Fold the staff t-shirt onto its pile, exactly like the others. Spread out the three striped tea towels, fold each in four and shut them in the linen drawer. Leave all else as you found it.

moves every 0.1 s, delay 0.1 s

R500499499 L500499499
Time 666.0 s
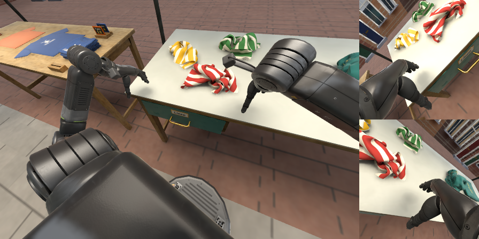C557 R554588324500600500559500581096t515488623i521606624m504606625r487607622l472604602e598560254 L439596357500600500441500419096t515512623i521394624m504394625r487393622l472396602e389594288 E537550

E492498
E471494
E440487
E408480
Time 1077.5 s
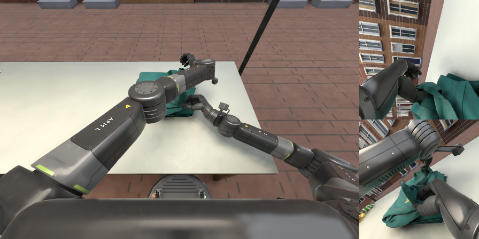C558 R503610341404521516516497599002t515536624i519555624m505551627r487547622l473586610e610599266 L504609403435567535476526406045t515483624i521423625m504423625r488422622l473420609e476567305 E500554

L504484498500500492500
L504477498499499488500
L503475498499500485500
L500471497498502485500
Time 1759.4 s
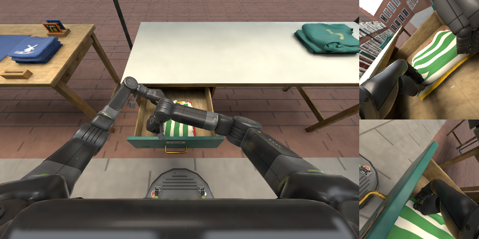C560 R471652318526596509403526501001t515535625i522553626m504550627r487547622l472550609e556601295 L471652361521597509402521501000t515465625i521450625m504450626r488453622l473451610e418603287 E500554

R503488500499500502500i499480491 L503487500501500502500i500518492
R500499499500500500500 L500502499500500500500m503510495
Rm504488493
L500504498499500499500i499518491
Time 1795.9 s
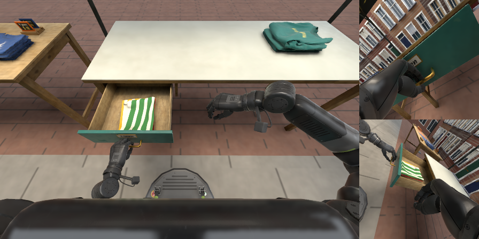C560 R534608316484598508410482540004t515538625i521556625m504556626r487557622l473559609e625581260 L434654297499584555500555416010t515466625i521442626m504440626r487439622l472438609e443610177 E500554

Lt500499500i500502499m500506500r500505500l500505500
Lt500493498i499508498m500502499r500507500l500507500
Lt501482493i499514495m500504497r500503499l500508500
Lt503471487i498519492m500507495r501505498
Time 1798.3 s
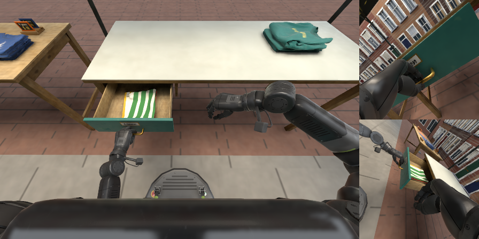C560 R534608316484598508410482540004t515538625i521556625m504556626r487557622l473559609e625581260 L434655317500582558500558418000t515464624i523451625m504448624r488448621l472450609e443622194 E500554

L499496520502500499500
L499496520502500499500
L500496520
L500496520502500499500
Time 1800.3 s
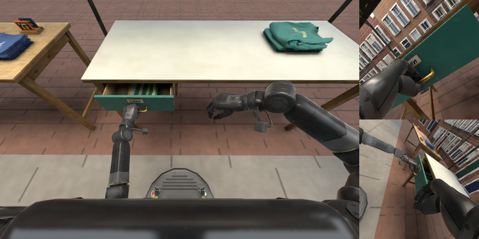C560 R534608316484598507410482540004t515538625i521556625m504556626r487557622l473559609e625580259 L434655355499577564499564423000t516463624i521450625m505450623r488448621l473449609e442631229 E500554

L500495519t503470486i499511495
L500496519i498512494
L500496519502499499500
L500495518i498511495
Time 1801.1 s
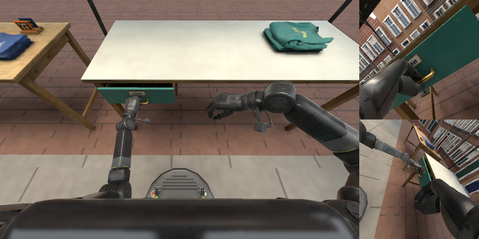C560 R534608316484598507410482540004t515538625i521556625m504556626r487557622l473559609e625580259 L434655370499575566499566425000t516463624i522451625m505450623r488449621l473449608e440630243 E500554

hold
L500495502i498510496
L500495500501500499500
Lr500503498l499502500
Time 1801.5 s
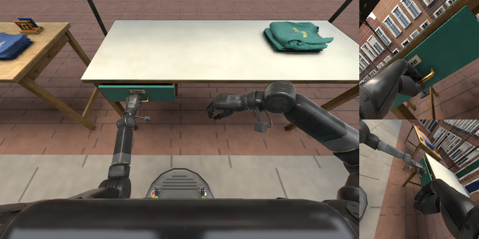C560 R534608316484598507410483540004t515538625i521556625m504556626r487557622l473559609e625580259 L434655373500575566499566425000t516463624i521450625m505450623r488449621l473449608e439629246 E500554

L500495499501499499500m500502498
hold
Ll500503499
L500496501
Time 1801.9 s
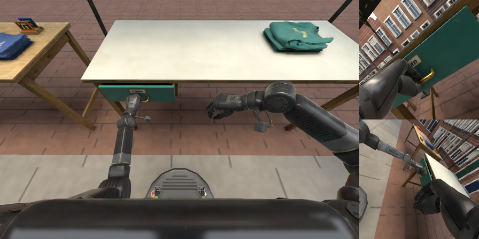C560 R534608316484598507410483540004t515538625i521556625m504556626r487557622l473559609e625580259 L434655373499575567499567425000t516463624i520450625m505450623r488448621l472449609e439629246 E500554

L499496503i500510496
L499497505l500503499
L499497507t503470486
L499498507
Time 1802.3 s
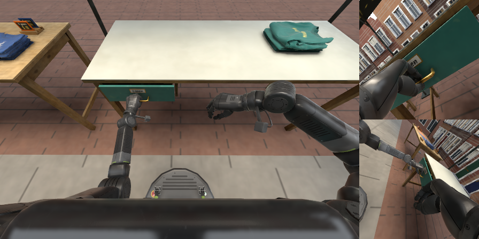C560 R534608316484598507410482540004t515538625i521556625m504556626r487557622l473559609e625580259 L434655375499574567499567426000t516463624i522450625m505450623r488449621l472449609e438629247 E500554

L499498506r500502499
L499499506
L499499506
L499500505
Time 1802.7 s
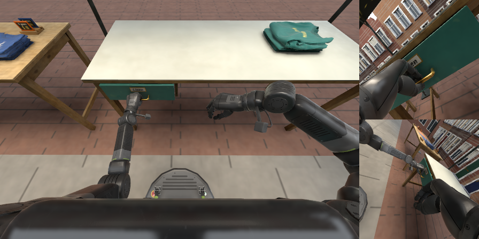C560 R534608316484598507410482540004t515538625i521556625m504556626r487557622l473559609e625580259 L434655378499574567499567426000t516463624i522450625m505450622r488448621l472449609e438628251 E500554

Lr501503499l500504499
Lt503469486
hold
Lt502470486i498510495
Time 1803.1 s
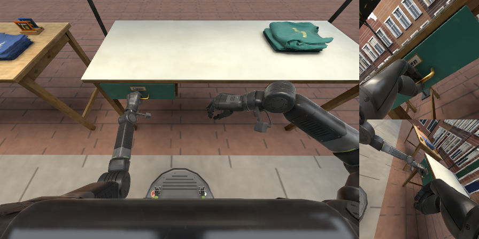C560 R534608316484598507410482540004t515538625i521556625m504556626r487557622l473559609e625580259 L434655379499574567499567426000t516463624i522450625m505449623r488448621l472449609e437628252 E500554

hold
L499500501r500503498
L498499502
L498499503i499508497
L499499504
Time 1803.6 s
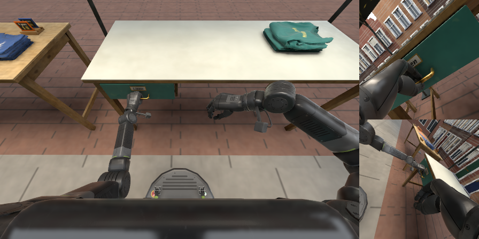C560 R534608316484598507410482540004t515538625i521556625m504556626r487557622l473559609e625580259 L434655380499574567499567426000t516462624i521451625m505450622r488449621l472449609e437628252 E500554

hold
Li499509496
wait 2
L498499501i499508497
L498499503
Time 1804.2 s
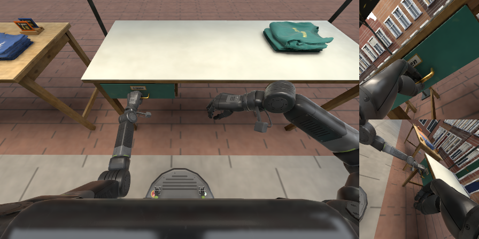C560 R534608316484598507410482540004t515538625i521556625m504556626r487557622l473559609e625580259 L434655381499574567499567426000t516462624i521450625m505450622r488448621l472449609e437628254 E500554

L498499504
L498499504m500502499r500502499
L498499504i500507497
Lm500501500
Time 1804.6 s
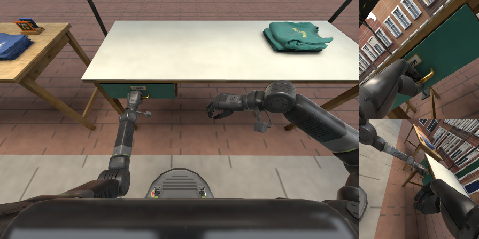C560 R534608316484598508410482540004t515538625i521556625m504556626r487557622l473559609e625580259 L434655381499574567499567426000t516462624i520451625m505451622r488449620l472449609e437628254 E500554

Ll501505498
Lt503472487i499514493l501504499
hold
L499497502t501485495i500507497l501502499
Lt501500500i501499501l500500499
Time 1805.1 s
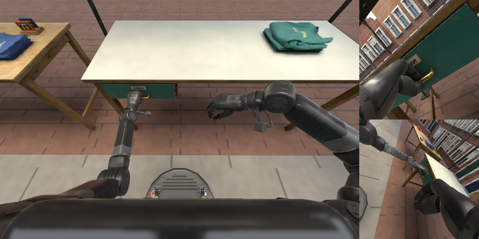C560 R534608316484598507410482540004t515538625i521556625m504556626r487557622l473559609e625580259 L434655382499575567499567425000t515462624i520453624m505451622r488450620l472448610e437627255 E500554

Lt500501500i500498500m500499500r500499500l499499500
Lt500501499i500497500m500498500r500497500l500498500
Lt500500499i500496500m500497500r500496500l500497500
Lt500500499i500496500m500496500r500496500l500497500
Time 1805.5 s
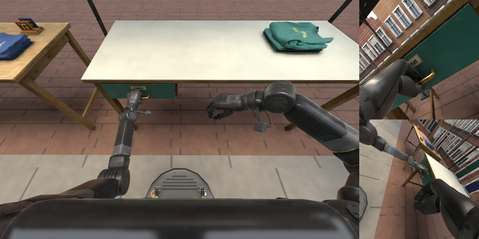C560 R534608316484598507410482540004t515538625i521556625m504556626r487557622l473559609e625580259 L434655382500574567500567426002t516467624i521450624m505450622r488449620l472447610e437627255 E500554

Lt500506500i500487501m500489502r500491501l499488500
Lt499513500i500483501m500484503r500485502l500484500
Lt499513500i500485501m499486503l500489500
Lt500505500m499485503r500490501l501492500
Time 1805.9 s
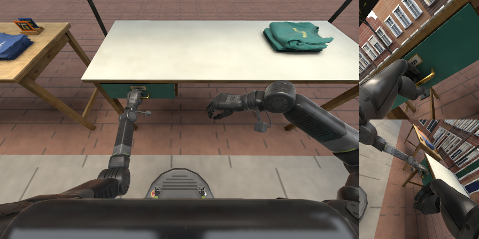C560 R534608316484598507410482540004t515538625i521556625m504556626r487557622l473559609e625580259 L434655382500574567500567426022t515476624i521435625m505442622r488436621l472433610e437627255 E500554

Lt500499500i500496500m499485503l501496500
Li500496500m499484503r500496500
Lm499483503r500496500
Li501497500m499482503
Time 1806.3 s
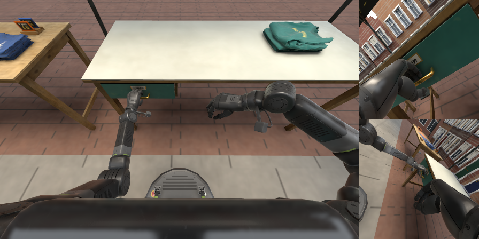C560 R534608316484598507410482540004t515538625i521556625m504556626r487557622l473559609e625580259 L434656381500575567500567425029t515477624i521431625m504437623r488430621l473428610e437628255 E500554

Lm499481504
Li501498501m499481504
Lm499480504r499499501
Li500499501m499479504
Lr500501500
Lm499478503
Lm499477503
Li499499500r500501500
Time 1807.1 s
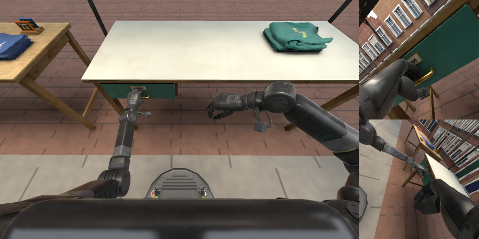C560 R534608316484598508410482540004t515538625i521556625m504556626r487557622l473559609e625580259 L434656381500574567501567426031t515477624i521429626m504433624r488428622l473428610e437628254 E500554

L499493503m500476503
L499490499i499500499
L499487496m500476503
L499486493i500501500e509502493
L500485492i501501500m500486501e510502492
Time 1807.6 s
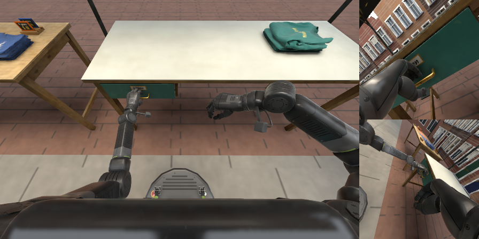C560 R534608316484598508410482540004t515538625i521556625m504556626r487557622l473559609e625580259 L434653379500574567501567426036t515477624i520429625m504424627r487429622l473428610e439628252 E500554

L500487490m500493500e509502492
L499488489m500498499e508502491
L499488488m500513498e507502491
L500490490m500517498
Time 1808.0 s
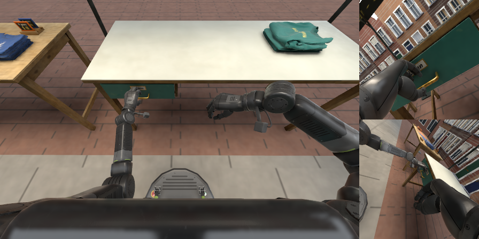C560 R534608316484598507410482540004t515538625i521556625m504556626r487557622l473559609e625581259 L434648375500574567500567426042t515477624i521430625m504411627r487429622l473428610e442629248 E500554

L499493493m500515498
L499496497m500507499
hold
L500499499m500501500
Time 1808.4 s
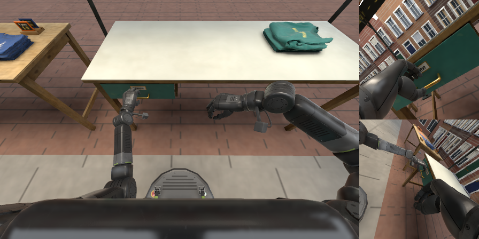C560 R534608316484598507410482540004t515538625i521556625m504556626r487557622l473559609e625581259 L434645372500574567500567426032t515477624i521430625m504429625r487429622l473428610e444630246 E500554

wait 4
L500499499
hold
L500499499
hold
hold
Rt500495499i500505500m500505499r500504500l500505500 L498494493500502500500t500506500i500493500m500494500r500494500l500493500
Rt500490499i500510500m500510499r500508500l500508500 L496489485499503500500t500512500i500488500m500488500r500488500l500490500
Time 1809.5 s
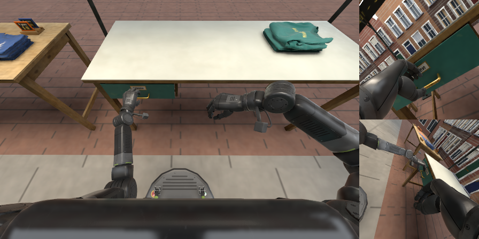C560 R534608316484598507410482540004t515538625i521556625m504556626r487557622l473559609e625581259 L434645372500574567500567426032t515477624i521430625m504430625r487429622l473428610e444630246 E500554

Rt500485500i500515500m500512500r500513500l499514500 L493484478499504500500t500516500i500484500m500484500r500487500l500484499e477502481
Rt500483500i500517500m500513500r500516500l500513501 L492480475498505500500t500518500i500483500m500483500r500485500l500485498e464501477
Rt500482500i500517500m500514501r500519500l500516500 L492478474498506500500t500513500i500488500m500487500r500487500l500489497e457498478
Rt500482500i500517500m500516501r500514500l501516500 L493477475498506499500m500493500l500494498e457495480
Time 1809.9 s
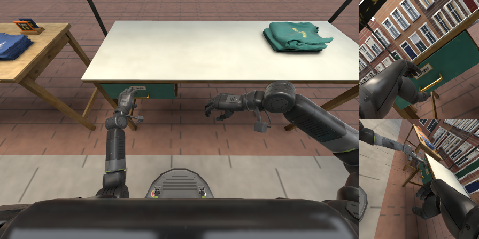C560 R534608316484598507410482540037t515521624i521574625m504571625r487573622l472574610e625581259 L432638363504576565495565424071t515496624i521410625m504410625r487412622l473408608e432630236 E500554

Rt500482500i500517500m500518501r500518500l501516498 L493476476498506500500e461493483
Rt500487500i500512500m500516500 L493475478497506500500
Rl500507497 L493474479496506500500
Rm500504499 L494473479496507500500
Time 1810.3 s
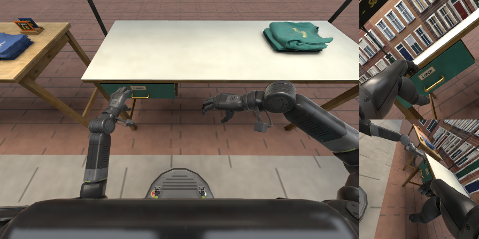C560 R534608316484598507410482540077t515501625i521593625m504592626r487593622l473592608e625580259 L429628353509578562489562423080t515501624i521406625m504406625r487406622l473404607e418627230 E500554

L494472480497507501500
Rl499503499 L494472482497506501500
L495475486497505500500
L497482490498504500500
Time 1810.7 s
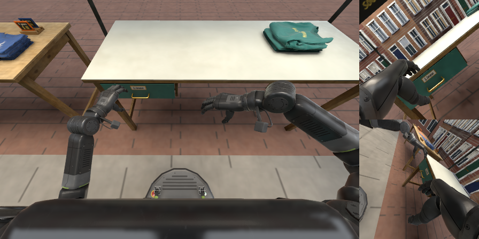C560 R534608316484598507410482540080t515499624i521594625m504594625r487594622l473594607e625580259 L427616344513581557481559421080t515501624i521406625m504406625r487406622l473404607e406622228 E500554

L499490495
hold
hold
hold
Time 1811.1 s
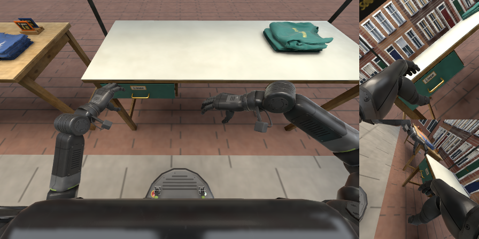C560 R534608316484598507410482540080t515499624i521594625m504594625r487594622l472596607e625580259 L427613342515582556479558421080t515501624i521406625m504406625r487406622l473404607e404621228 E500554

hold
hold
hold
R499499500
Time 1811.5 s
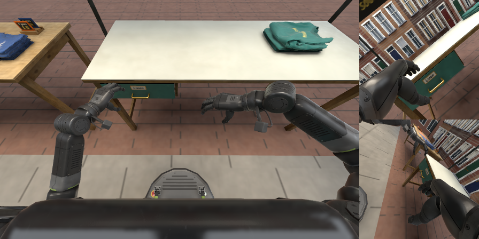C560 R534608316484598507410482540080t515499624i521594625m504594625r487594622l472596607e625580259 L427613343515582556479558421080t515501624i521406625m504406625r487406622l473404607e404621228 E500554

hold
hold
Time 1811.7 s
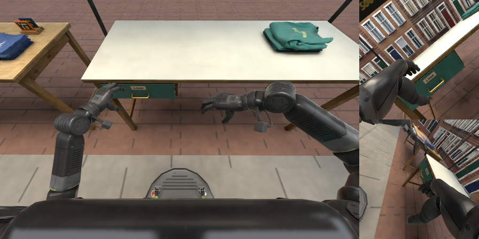C560 R534608316484598507410482540080t515499624i521594625m504594625r487594622l472596607e625580259 L427613343515582556479558421080t515501624i521406625m504406625r487406622l473404607e404621228 E500554

hold
hold
hold
hold
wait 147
done
